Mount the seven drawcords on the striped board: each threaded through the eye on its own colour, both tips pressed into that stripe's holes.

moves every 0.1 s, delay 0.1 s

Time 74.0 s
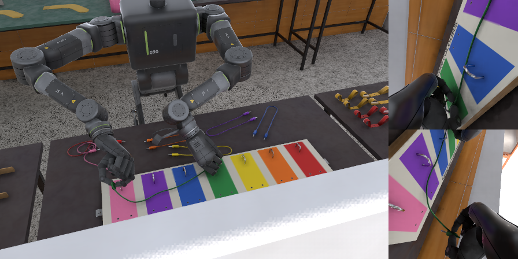C540 R447656373486550415599499484000t517534607i519555608m507544566r490541560l479541554e369614463 L516681413552584517469500595001t517466606i519444607m507456566r490458559l478459554e539626484

Lt500504500i499496500
Lt500507502i498491501m500500502r500500502l500500502
Lt500506501i498490501m500501505r500500503
Li498491501r500500503
Lt500503500i499494501m500500505l500500502
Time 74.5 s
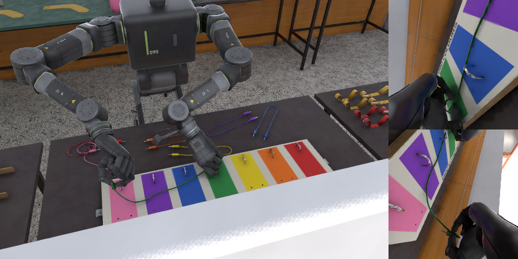C540 R447656373486550415599499484000t517534607i519555608m507544566r490541560l479541554e369614463 L516681413552584517469500595012t517473607i518435607m507456570r490458562l478459556e539626484

L501493502t501500500i500499501r500502504l501502504
L500481501t501496499i501504499m500500501r500501502l501502502
R505499503 L500474501499500504500t500493498i501508498m500500497r500500499l501500499
R514501506 L503477502497500509500t500493498i501507497r500500497l501500497
R522503509e512503493 L508484504496501514500t500501501i500499501m500500502r500500502l500500501
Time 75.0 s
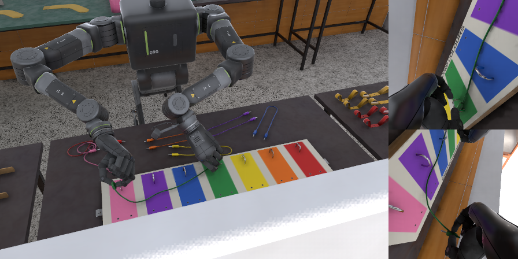C540 R448656373486550415599499484000t517534607i519555608m507544566r490541560l479541554e369615463 L516675413549585517469499595007t517469605i518438606m507456571r490459563l479460558e540624484

R524503509 L511492504495501517500i499496502m500500502r500501503l500500502
R524503509 L511496504495501519500r500500502l500500502
R522504509 L510498504495501519500m499500501r500500501l500500501
R522503509 L510497504494501519500t500501500i500499500
R522502508 L511498504494501519500i500499500m500500501
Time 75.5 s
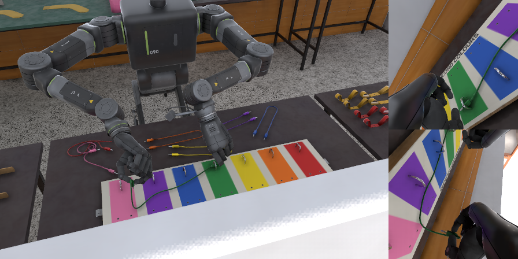C540 R459659377486550415599500484000t517534607i519555608m507544566r490541560l479541554e375617459 L519672414522597508471499596011t518472607i517435608m506457573r490460566l479461559e556625491

R518502507499500501500 L511498504495500519500t500501500i500499500
R510501504 L511499504495501519500
R503499502 L509502504495501516500e523510519
L507506503496500513500
L504507502498500508500
